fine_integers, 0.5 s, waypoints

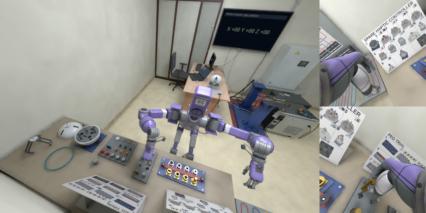R 593 -253 165, 0 0 -100, 100 0 0, 11, tips 16 36 123, 24 61 125, 6 61 125, -10 44 56. L 530 354 243, 0 0 -100, -100 0 0, 50, tips 15 -14 124, 24 -80 125, 6 -79 125, -10 -40 66. Base. Camera 961 -102 1000, -75 -21 -63, -31 95 6
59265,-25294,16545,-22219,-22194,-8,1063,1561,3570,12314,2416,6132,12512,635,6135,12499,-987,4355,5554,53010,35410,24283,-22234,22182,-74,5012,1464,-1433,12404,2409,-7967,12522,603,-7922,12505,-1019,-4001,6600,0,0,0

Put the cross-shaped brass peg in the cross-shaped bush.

57062,-7134,16405,-22276,-22203,-297,21,1672,5186,11707,2221,5206,12196,611,5310,12152,-985,4295,5580,52999,35414,24309,-22236,22181,-77,5035,1473,-1420,12404,2406,-7972,12519,599,-7989,12499,-1020,-3965,6574,21,15,4
